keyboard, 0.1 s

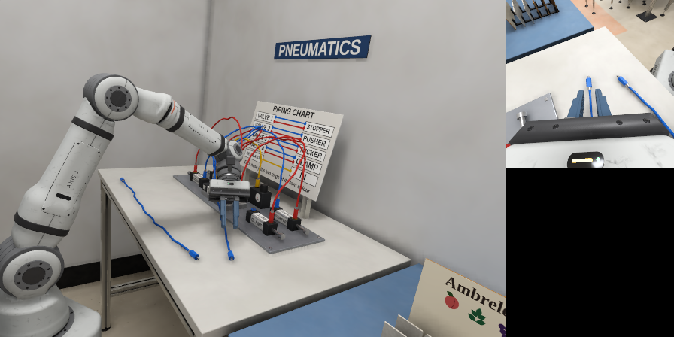R -22 351 802, 13 69 -71, -98 0 -18, 20. Base. Camera 1240, 3 24 97, 99 -11 0

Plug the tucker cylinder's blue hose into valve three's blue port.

> d1 f3
